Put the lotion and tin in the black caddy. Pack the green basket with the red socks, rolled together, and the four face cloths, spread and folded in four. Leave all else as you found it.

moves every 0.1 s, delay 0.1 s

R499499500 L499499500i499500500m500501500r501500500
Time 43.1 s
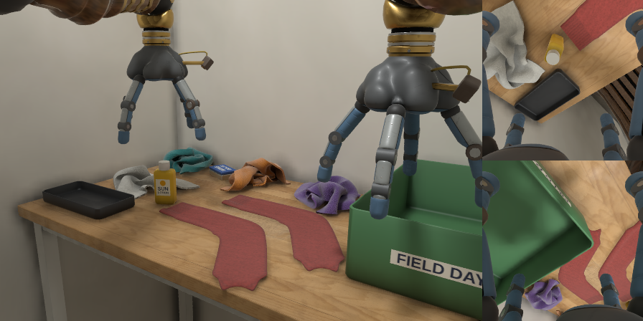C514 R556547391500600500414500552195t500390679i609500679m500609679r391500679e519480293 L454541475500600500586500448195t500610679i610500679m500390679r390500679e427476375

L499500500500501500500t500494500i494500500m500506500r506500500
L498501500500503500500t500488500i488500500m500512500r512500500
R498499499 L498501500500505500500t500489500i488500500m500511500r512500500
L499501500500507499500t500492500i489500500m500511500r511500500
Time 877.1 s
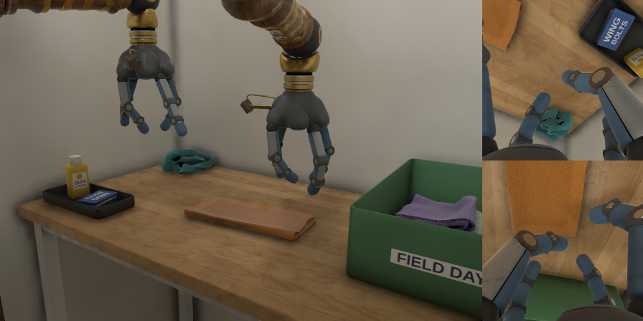C514 R527563453500600500591500541029t500496674i559500679m500545679r435500679e492464358 L446540481501600500428500431033t500512679i629500671m500460678r384500677e374466406

L499499499m500497500
R500499498 Lm500497500
Lm500497500
Lm500496500
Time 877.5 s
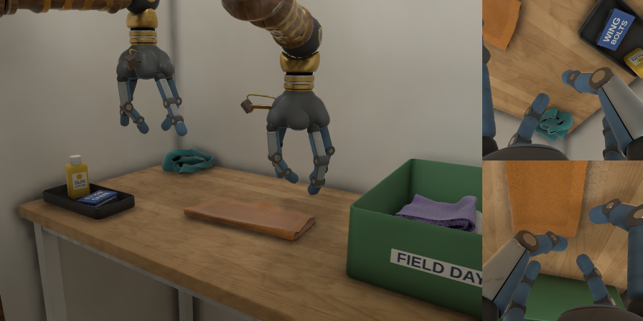C514 R527563452500600500591500541029t500496674i559500679m500545679r435500679e492464358 L446540481501600500428500431036t500512679i629500671m500456678r384500677e374466406

Lm500496501
Lm500496501
R499499499500501500500t500483504i542500501m500486500r460500500 Lm500496501
R497500499500502500500t500468505i585500480m500491500r419500479
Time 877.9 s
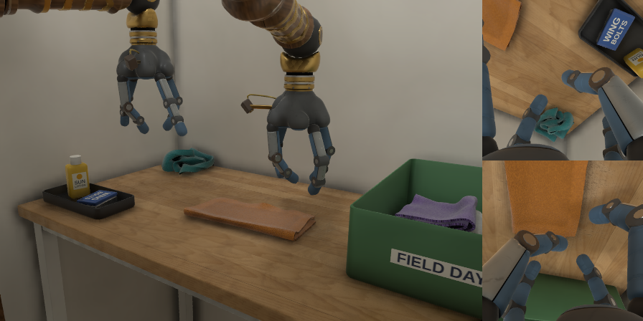C514 R528563452500600500591500540029t500495674i561500679m500544679r434500679e492464358 L446540482501600499428500431040t500512679i629500671m500452679r384500677e374466406

R496501500500504500500t500467504i573500480m500499500r430500478 Lm500497500
R494501500500507500500t500477501i537500483m500511500r462500479 Lm500497500
R493501500500508500500t500479501i513500491m500516500r488500490 Lm500497500
R491502500500509500500t500485500i507500494m500514500r495500496 Lm500497500
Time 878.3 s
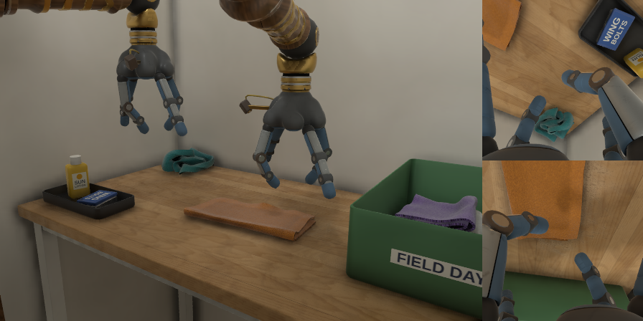C514 R525563452500600500594501533065t500458679i639500663m500543679r358500660e491464358 L446540482501600500428500431044t500512679i629500671m500448679r384500677e374466406

R490502501500511500500t500492499 Lm500497500
R490502501500511500500t500496500 Lm500498500
R490502500501511500500t500498500
R490503500501511500500
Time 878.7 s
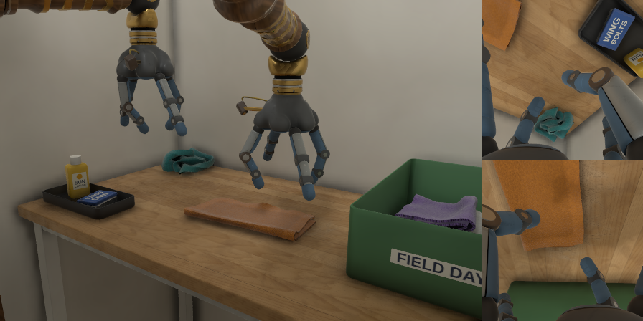C514 R521565453500600500599500517089t500446679i645500658m500554679r354500657e490464358 L446540482501600500428500431047t500512679i629500671m500445679r384500677e374466406

R490503500500511500500
R490502500500511500500
R491502501500510500500
R491502501500510500500
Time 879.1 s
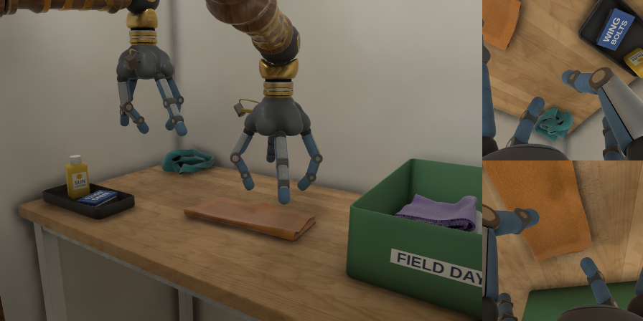C514 R517566454500600500600500499090t500445679i646500658m500555679r354500657e489464358 L446540482501600500428500431047t500512679i629500671m500445679r384500677e374466406

R490502500500511500500
R490502500500511500500
R490502500501511500500
R490502501501511500500
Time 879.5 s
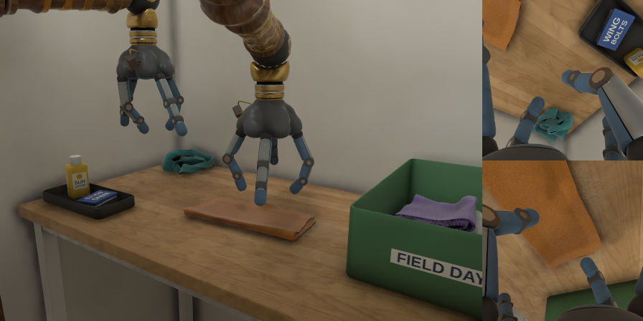C514 R513567454500600500598500482090t500445679i646500658m500555679r354500657e489464358 L446540482501600499428500431047t500512679i629500671m500445679r384500677e374466406

R490502500500510500500
R491502500500510500500
R491504500500511500500
R490507500500510501500
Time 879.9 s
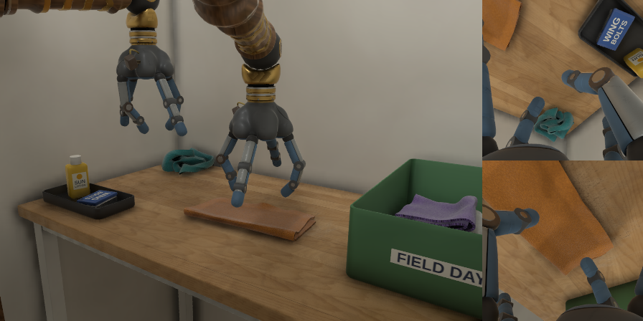C514 R509568455500600500595500468090t500445679i646500658m500555679r354500657e488464358 L446540482501600500428500431047t500512679i629500671m500445679r384500677e374466406

R490509501500508501500
R492512501500507500500
R494514500501505500500
R495513499501503500500
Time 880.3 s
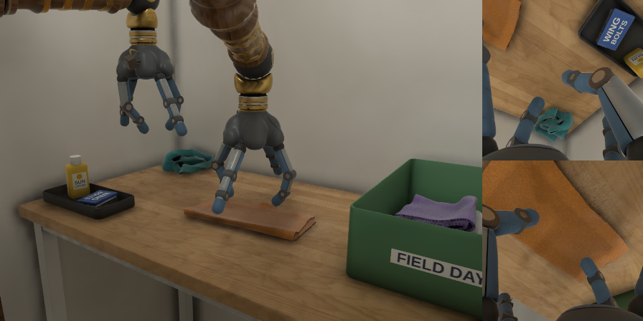C514 R505574455500600499589500454090t500445679i646500658m500555679r354500657e488464360 L446540482501600500428500431047t500512679i629500671m500445679r384500677e374466406

R496509499500502500500
hold
hold
R500499499
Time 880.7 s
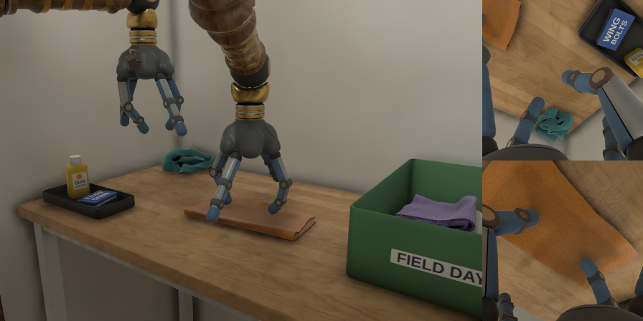C514 R504577456500600500587500452090t500445679i646500658m500555679r354500657e488464362 L446540482501600500428500431047t500512679i629500671m500445679r384500677e374466406

hold
R500500499
R500503499
R500505499
R500505499
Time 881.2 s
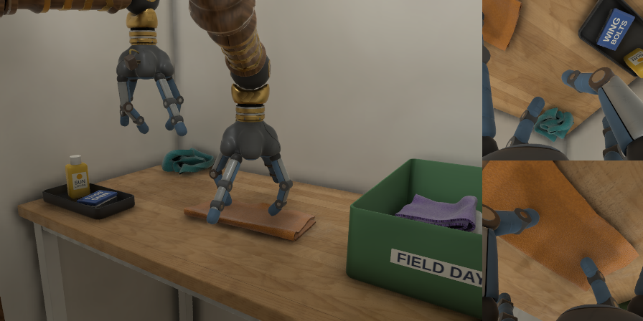C514 R504578455500600500588500452090t500445679i646500658m500555679r354500657e488464362 L446540482501600500428500431047t500512679i629500671m500445679r384500677e374466406

R500506499
R499506499
R499505499
R500503499
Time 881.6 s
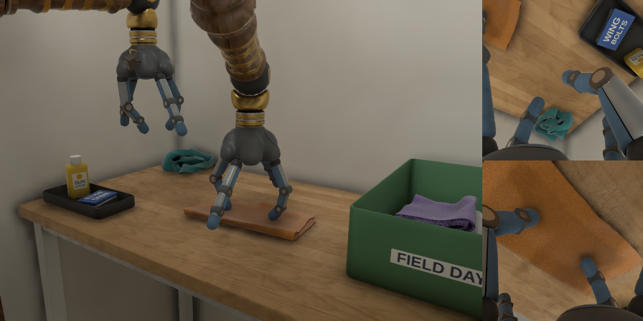C514 R504581456500600500588500452090t500445679i646500658m500555679r354500657e489463364 L446540482501600500428500431047t500512679i629500671m500445679r384500677e374466406

hold
Rm501500500
hold
Rt500503500m501497500
Rt500504500m500496500
Rt500504500
Rt500504500m500496500
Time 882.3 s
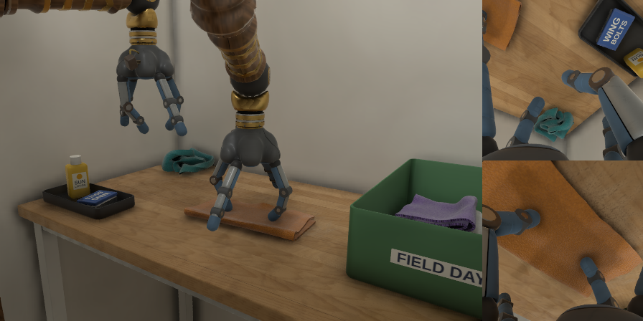C514 R504582456500600500588500452087t500447679i646500658m500553679r354500657e489463364 L446540482501600499428500431047t500512679i629500671m500445679r384500677e374466406

Rt500504500m500496500
Rt500505500m500496500
Rt500505500m500496500
Rt500505500m500496500
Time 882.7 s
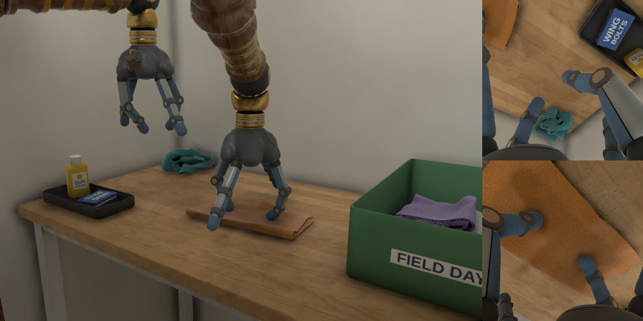C514 R504582456500600500588500452079t500452679i646500658m500550678r354500657e489463364 L446540482501600499428500431047t500512679i629500671m500445679r384500677e374466406

Rt500505500m500496500
Rt500505500m500496500
Rt500505500m500496500
Rt500505500m500496500
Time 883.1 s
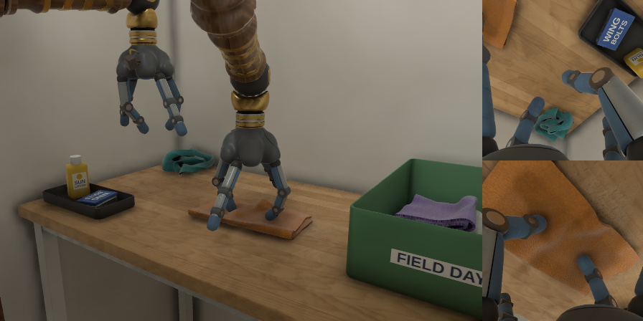C514 R504582456500600500588500452070t500457679i646500658m500547679r354500657e489463364 L446540482501600500428500431047t500512679i629500671m500445679r384500677e374466406

Rt500505500m500496500
Rt500505500m500496500
Rt500505500m500496500
Rt500505500m500496500
